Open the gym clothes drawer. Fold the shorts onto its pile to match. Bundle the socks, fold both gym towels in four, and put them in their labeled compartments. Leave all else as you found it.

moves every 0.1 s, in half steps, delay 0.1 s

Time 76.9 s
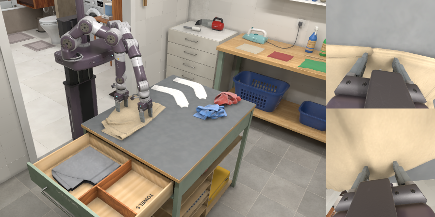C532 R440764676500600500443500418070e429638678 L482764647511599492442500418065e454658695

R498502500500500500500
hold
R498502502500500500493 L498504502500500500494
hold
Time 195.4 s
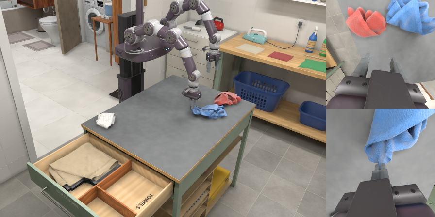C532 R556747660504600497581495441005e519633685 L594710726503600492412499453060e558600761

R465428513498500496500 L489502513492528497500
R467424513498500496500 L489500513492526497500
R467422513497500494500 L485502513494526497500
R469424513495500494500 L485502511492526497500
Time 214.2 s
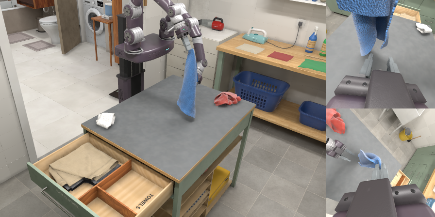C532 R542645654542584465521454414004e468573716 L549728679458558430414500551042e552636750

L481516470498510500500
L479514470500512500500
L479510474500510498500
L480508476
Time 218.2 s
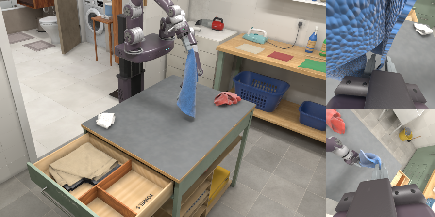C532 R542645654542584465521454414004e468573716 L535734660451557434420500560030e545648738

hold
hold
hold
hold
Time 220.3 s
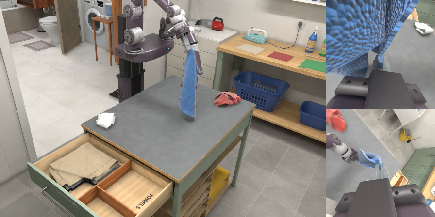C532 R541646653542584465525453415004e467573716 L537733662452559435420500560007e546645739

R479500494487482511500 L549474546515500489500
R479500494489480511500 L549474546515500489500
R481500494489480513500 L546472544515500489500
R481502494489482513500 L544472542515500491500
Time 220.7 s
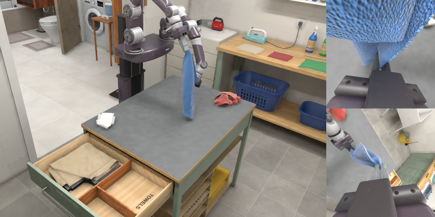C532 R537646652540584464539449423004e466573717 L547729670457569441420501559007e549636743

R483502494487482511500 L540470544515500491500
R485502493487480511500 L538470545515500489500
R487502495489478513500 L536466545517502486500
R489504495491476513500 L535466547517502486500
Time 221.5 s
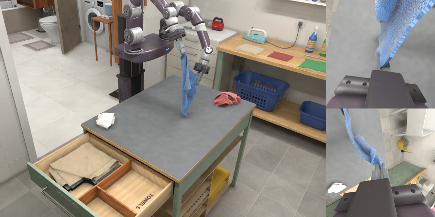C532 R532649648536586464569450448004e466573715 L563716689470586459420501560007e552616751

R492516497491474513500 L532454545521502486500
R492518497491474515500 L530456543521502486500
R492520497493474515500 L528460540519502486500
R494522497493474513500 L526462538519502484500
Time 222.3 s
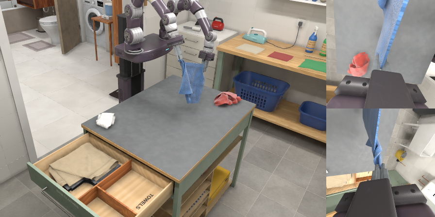C532 R529658646531590468591462484004e470575710 L575700704488598484422500562007e549600757

R496536500499472514500 L516476523517500486500
R494542503499474514500 L514476523517500488500
R494546503499474514500 L512478521515500489500
R496548502499474514500 L512478521515500487500
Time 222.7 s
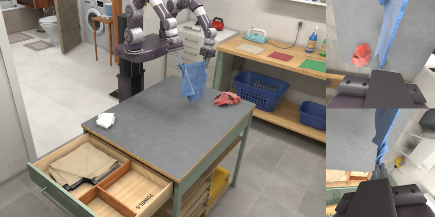C532 R529666645527593474596472503004e474577706 L578695709497600496422500562007e546598757

R496552500499472514500 L512480519515500487500
R496554500499472514500 L510482517517500488500
R494558503499474514500 L507484515517500488500
R496560502499474514500 L507486513515500489500
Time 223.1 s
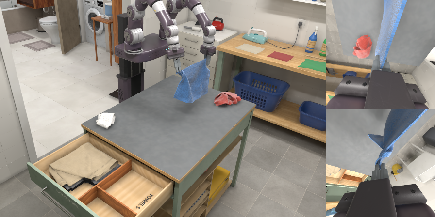C532 R528678645522595479596482522005e479581700 L581691712506600507422500562007e544596757

R496548500499480512500e518518482 L503488510511502491500e497492488
R496534500499486508490e518518480 L501492508507502493500
R496516500498492504500 L501496506504500496500
hold
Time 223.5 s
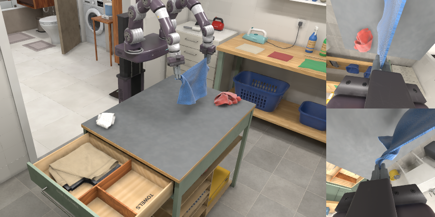C532 R528688645518597482593490536004e484586695 L582689714513598516422500563007e543595754

hold
hold
hold
hold
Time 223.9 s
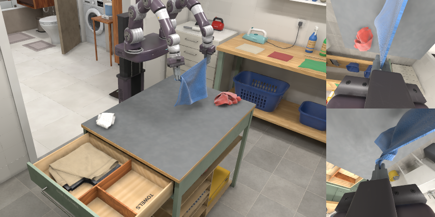C532 R528689645517597483592490538004e484586694 L582689714514598517422500562007e543595754

hold
hold
hold
hold
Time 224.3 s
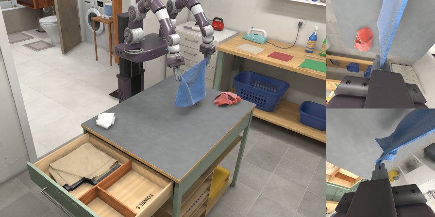C532 R528689645517597483592490538004e484586694 L582689714514598517422500562007e543595754

hold
hold
hold
hold
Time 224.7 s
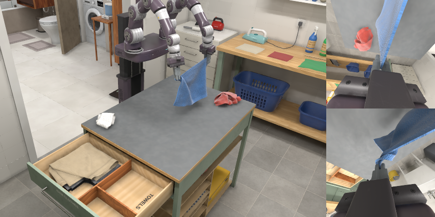C532 R528689645517597483592490538004e484586694 L582689714514598517422500562007e543595754

hold
hold
hold
hold
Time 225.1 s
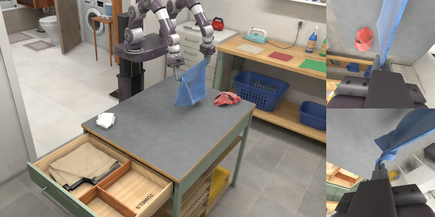C532 R528689645517597483592490538004e484586694 L582689714514598517422500562007e543595754

hold
hold
hold
hold
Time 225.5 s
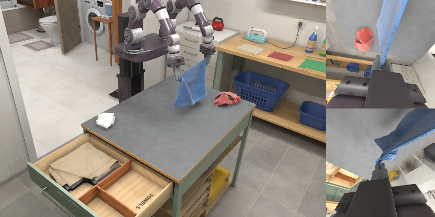C532 R528689645517597483592490538004e484586694 L582689714514598517422500562007e543595754

hold
hold
hold
hold
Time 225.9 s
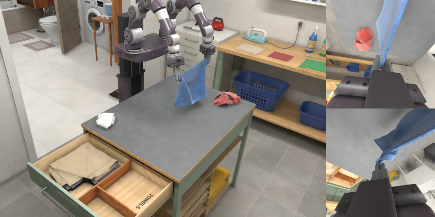C532 R528689645517597483592490538004e484586694 L582689714514598517422500562007e543595754

hold
hold
hold
hold
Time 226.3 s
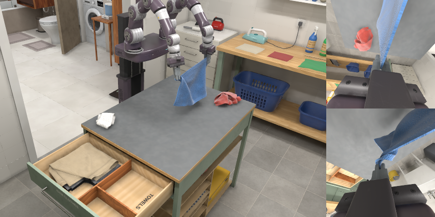C532 R528689645517597483592490538004e484586694 L582689714514598517422500562007e543595754

hold
hold
hold
hold
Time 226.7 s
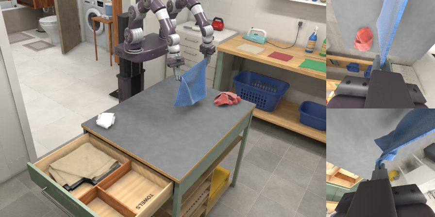C532 R528689645517597483592490538004e484586694 L582689714514598517422500562007e543595754

hold
hold
hold
hold
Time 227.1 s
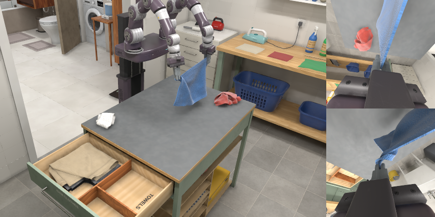C532 R528689645517597483592490538004e484586694 L582689714514598517422500562007e543595754

hold
hold
hold
hold
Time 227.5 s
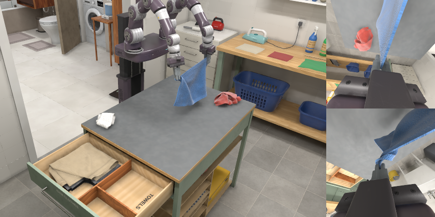C532 R528689645517597483592490538004e484586694 L582689714514598517422500562007e543595754

hold
hold
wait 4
R483500512502504504500 L485502515500500502500
R466502525505508506500 L468506527500500504500
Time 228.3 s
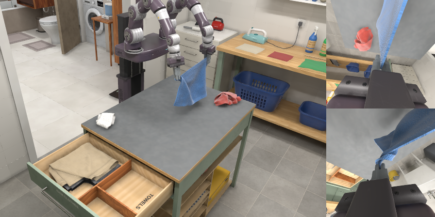C532 R528689645517597483592490538004e484586694 L582689714514598517422500562007e543595754

R449506539507512507500 L453512539500500504500
R440508546509514509500 L444516547503500506500
R438510546511516511500 L440520550503498506500
R442514544511518511500 L444520547503498506500
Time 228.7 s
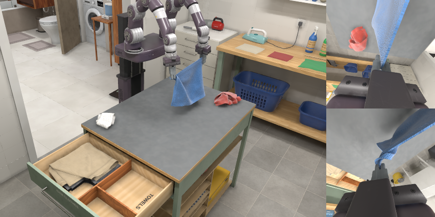C532 R520691652512598487595492530004e481584697 L573692720512598518422498562007e539592757

R448516541511518511500 L450522543503498506500
R451516539511516511500 L453524539503500508500
R455516534513516511500 L457524534503500508500
R459518530511516509500 L463524532503498506500
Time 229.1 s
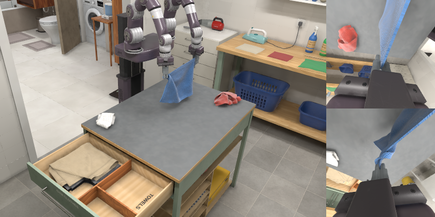C532 R509694661505600494598496519004e479583698 L563696729509598520421495561007e535590760

R464520527509516507500 L466524527502498504500
R468522525507514507500 L470526527502498504500
R472524523505514508500 L472528525503500506500
R474526521505514506500 L474530523
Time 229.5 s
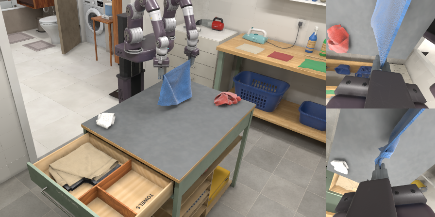C532 R502699666499600502600500509003e478584697 L556702734506597522421491560007e534591760

R478528518505512506500 L476530520502500504500
R480530518505512506500 L480530518502498504500
R483530514505512506500 L483530516
R489528509505512506500 L489530511500498504500
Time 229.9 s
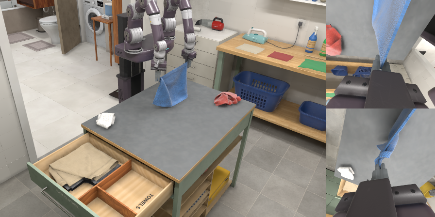C532 R497705670496600506600504500003e480587694 L552708738504597524421488560007e534594758

R498526504502510504500 L498530504500500504500
R506528497500508502500 L506530497
R513526491498506500500 L511528493
R517526486498506500500 L517528488
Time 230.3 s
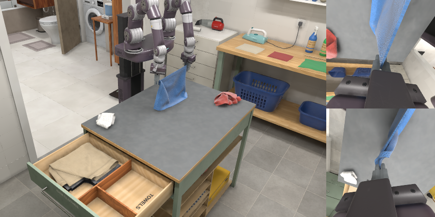C532 R497712670494599509599507493003e483591689 L551714738502597525421486560007e536598754

R521526484498506500500 L521526486
R523526484498508502500 L523526484
R523524484498508500500 L525526484
R522524482498506500500 L525526484
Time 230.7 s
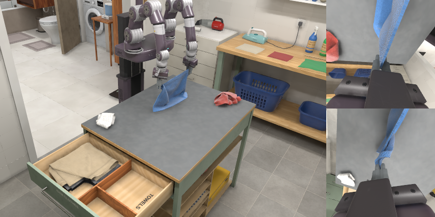C532 R501718667493599508599507488003e488597685 L555720735502597525421486560007e539604750

R522526482496506498500 L525526484
R524528482 L524528482498500498500
R524528482496504496500 L524528482
R526526479494504497500 L524528482498500496500
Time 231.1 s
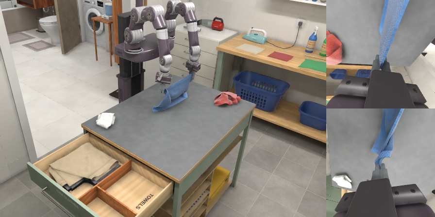C532 R506724662494600507599507484003e492603681 L561727730502597525421487560007e543610746

R526526479494506497500 L526528481
R526528479494506497500 L526528481498502498500
R526526479494504497500 L528526481496502498500
R528522479496504496500 L528524481
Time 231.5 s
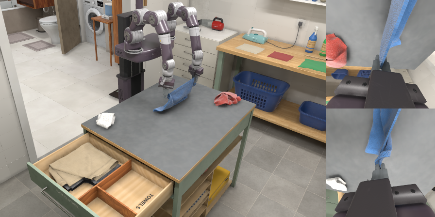C532 R512730658497600504598504481003e495609679 L566733726504597524421488560007e547617743

R528518479496504496500 L526520481498500498500
R526516479493506495500 L526516481498500496500
R526512479493506495500 L526512479496500496500
R526508481491508493500 L526508479495502494500
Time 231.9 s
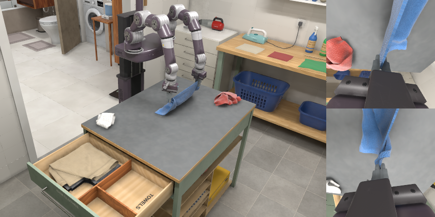C532 R518735653499600501597501478003e498614677 L572738721506597522421491560007e550623741

R526506481491510491500 L526506481493502493500
R524504480489512491500 L527504483493502491500
R519500484491510493500 L521500486493502493500
R513498491493506495500 L515500489495502494500
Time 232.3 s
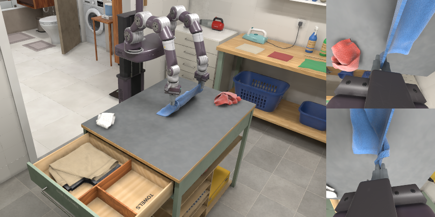C532 R524736648504600495596494471003e500617676 L578739717511598519421497561007e551626740

R508498495496504496500
hold
hold
hold
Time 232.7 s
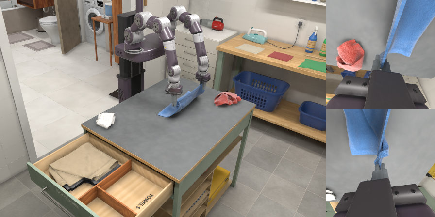C532 R526737647507599492594491468003e500617676 L580740715513598517422500562007e551627740

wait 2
R498498502 L498496502
R494492505500500500500 L494486505
R489484507502500502500 L491474507
R483474510 L485462509
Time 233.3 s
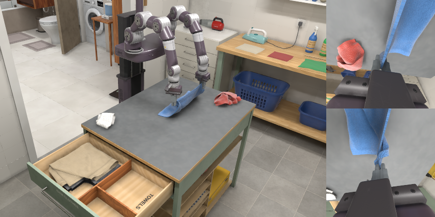C532 R525736647506599492595491469003e500617676 L579738715513598517422500562007e551625740

R479468510502500502500 L479456512
R477468512504500504500 L477452514
R475470514505502506500 L475452514
R475470512504502504500 L475454512
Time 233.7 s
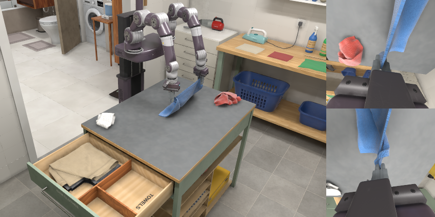C532 R521730649505600495595494469003e497611678 L575729717513598516422500562007e548617743

R473470515504500504500 L475456512
R473470515504500504500 L473456515
R471472515502500504500 L471458517
R469472515503500506500 L471460517
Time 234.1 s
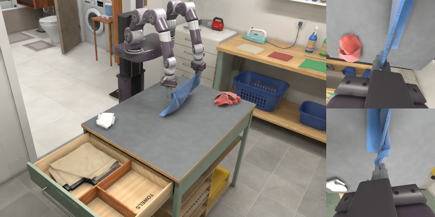C532 R516724652502600498595497468003e494606680 L570720720513598516422500562007e543609746

R469472517505500506500 L469462517
R467472517504502504500 L468462519500500502500
R464472520504502504500 L466460521
R462472522504500504500 L462460522502500504500
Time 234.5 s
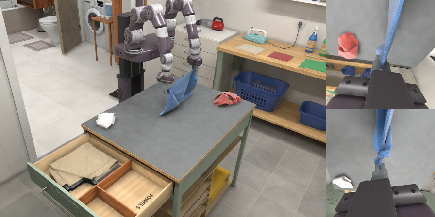C532 R509718655500600501595500468003e490600682 L563712723513598517422500562007e538601750

R460470524504500504500 L458460524
R456470526506500503500 L456460526502500504500
R454470526506500503500 L456460526
R456472526504500504500 L456462526502498504500
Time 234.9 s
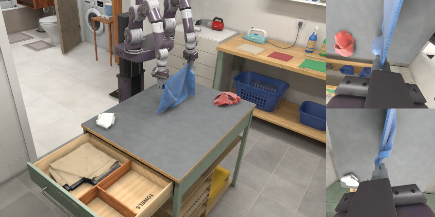C532 R501712660499600505595503468003e484594685 L555704727511598518422498562007e533594756

R456474526505500506500 L456466526
R456476524505500506500 L458470524
R458478522504500504500 L458472524502500504500
R460482522504500504500 L460476524
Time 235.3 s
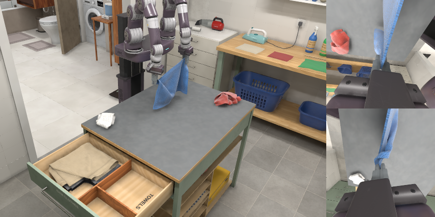C532 R492707665497600508595506469003e478589689 L546698732510598519421496562007e527588762

R462486520507500505500 L462482522502500504500
R465492517 L467490517502500504500
R471496513504500504500 L471496515502498504500
R473500513 L475500512502498504500
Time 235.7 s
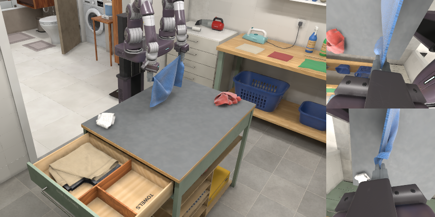C532 R485705668495599512595509469003e474586691 L538694735508597521421494561007e523585766

R475504510504500502500 L475502512
R477506508 L477506510502500504500
R480508506502500502500 L479508508502500504500
R484508505502500502500 L484508505
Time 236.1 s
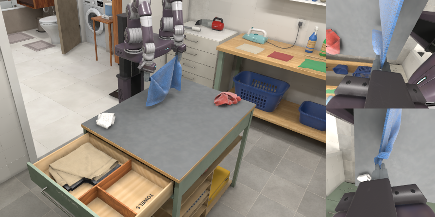C532 R480706670495599515595510469003e471587690 L533696737507597522421491561007e522585766

R490506503 L490506505500500504500
R494502503 L496504504
R498500502
hold
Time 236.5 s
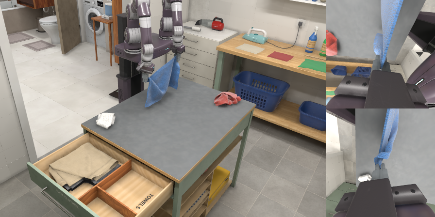C532 R478707670494599516595510469003e471587689 L532697738505597523421490561007e521585765

hold
hold
hold
hold
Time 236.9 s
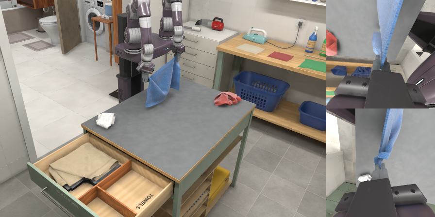C532 R478707670494599516595510469003e471587689 L532697738505597523421490560007e521585765

hold
hold
hold
hold
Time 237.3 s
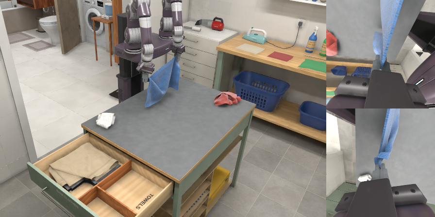C532 R478707670494599516595510469003e471587689 L532697738505597523421490560007e521585765

hold
hold
hold
hold
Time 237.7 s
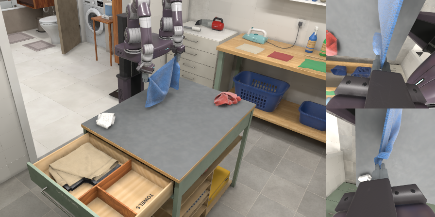C532 R478707670494599516595510469003e471587689 L532697738505597523421490560007e521585765

hold
hold
R502504500 L502504500
R506510497 L506510497
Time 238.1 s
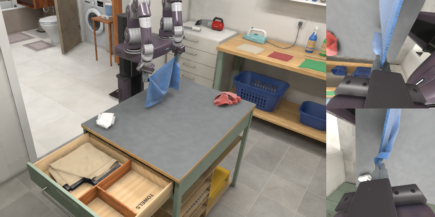C532 R478707670494599516595510469003e471587689 L532697738505597523421490560007e521585765

R509518493498500502500 L511518493
R511522491496500500500 L513524491
R513526491496500500500 L515526491
R515526489496500500500 L515526491
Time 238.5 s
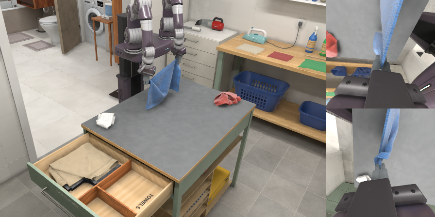C532 R480712669494599515595510469003e473590686 L534701736505597523421490561007e523588762

R515526489496500500500 L515526493
R517524486 L517526490
R517524488496502500500 L519526488
R519526486 L519528486498500500500
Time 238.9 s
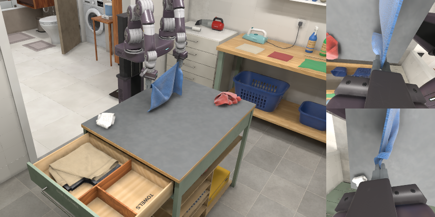C532 R483717666494599513595510469003e476595682 L537707733505597523421490560007e525592757

R519528486496502498500 L521528486
R521528484496504498500 L521528486496500500500
R523528484496504500500 L523530486
R523528484496504500500 L523530486496500500500
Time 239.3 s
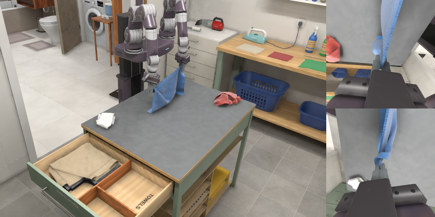C532 R488723662495599512594508467003e480600678 L541713730505597522421490561007e528597752

R522528482 L525530486
R524526480496502500500 L525530484
R524526480496504500500 L525530484496500500500
R524528482496504500500 L527530483
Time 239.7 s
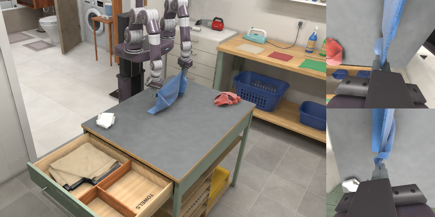C532 R493729658495599510593508465003e484606674 L546719726505598521421491561007e532602748

R524528482496504498500 L527530483
R524526480 L526530481496502500500
R524526480496502500500 L526530481
R522526482494504501500 L525530484
